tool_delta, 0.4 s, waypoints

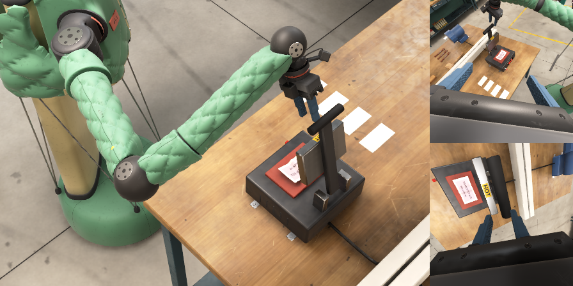R 205 1337 1067, 29 91 -30, 60 -42 -68, 37. L 213 1123 1627, -6 57 -82, -88 35 31, 110. Camera 2688, -2 81 59, 100 3 0

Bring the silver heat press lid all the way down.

R500508503499500497500 L500500500500500500500
